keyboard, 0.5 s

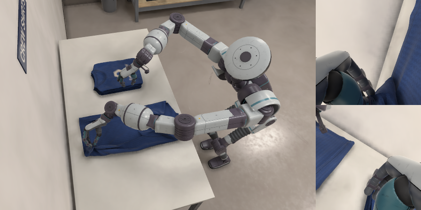R -124 1361 1125, 0 100 0, -98 0 -20, 38, tips 21 29 153, 30 87 154, 6 87 154. L -312 1424 693, -2 70 -72, 98 15 12, 0, tips 22 -51 151, 30 -69 155, 5 -68 153. Base. Camera 1509, 5 82 57, 100 -6 0

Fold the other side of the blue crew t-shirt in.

L> a5 f27 w15 k8 e2 l1
